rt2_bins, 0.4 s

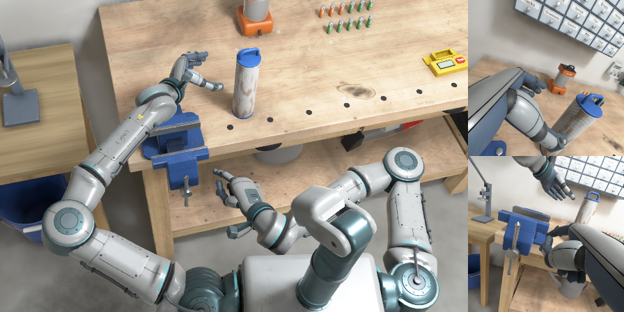R 352 151 972, 29 46 -84, 94 5 35, 0, tips 33 78 94, 29 110 116, 6 29 74, -8 26 69, -19 29 64. L 649 172 1095, 33 -83 -46, -94 -35 -3, 88, tips 15 4 122, 21 -98 121, 4 -99 123, -13 -99 119, -28 -98 101. Camera -245 218 2124, 53 -8 -85, -5 -100 6

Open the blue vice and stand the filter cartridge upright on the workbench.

0 128 128 128 128 128 128 255 128 128 128 128 128 128 128 128 128 128 128 128 128 128 128 122 144 146 128 128 128 14 128 128 128 128 128 128 128 128 128 128 128 128 128 128 128
